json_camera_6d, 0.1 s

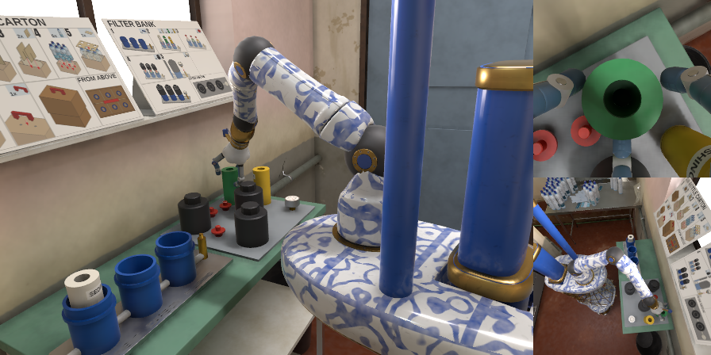R -124 -12 1362, -24 65 72, 97 17 17, 69, tips 0 -41 147, 37 21 147, -37 21 147. Base. Camera 541, -5 -94 -32
{"arm": {"position": [-0.124, -0.012, 1.362], "rotation": [0.017, -0.741, 0.671, 0.971, 0.174, 0.167], "gripper": 0.069, "thumb": [0.000, -0.041, 0.147], "index": [0.037, 0.021, 0.147], "middle": [-0.037, 0.021, 0.147]}, "base": [0.000, 0.000, 0.000]}

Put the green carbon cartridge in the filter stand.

{"arm": {"position": [-0.124, -0.012, 1.362], "rotation": [0.017, -0.741, 0.671, 0.971, 0.174, 0.167], "gripper": 0.060, "thumb": [0.000, -0.036, 0.147], "index": [0.033, 0.019, 0.147], "middle": [-0.033, 0.019, 0.147]}, "base": [0.000, 0.000, 0.000]}
